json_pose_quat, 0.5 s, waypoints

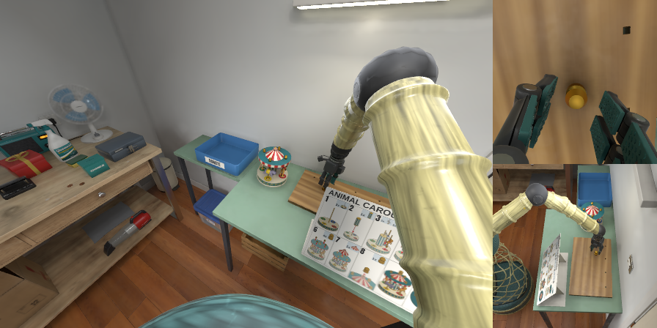R 871 -229 80, 0 -1 -100, 76 -65 1, 50. Camera 133 23 712, 76 21 -62, 27 -96 0
{"arm": {"position": [0.871, -0.229, 0.080], "rotation": [0.004, 0.908, 0.418, 0.000], "gripper": 0.050}}

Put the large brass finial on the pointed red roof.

{"arm": {"position": [0.872, -0.232, 0.041]}}
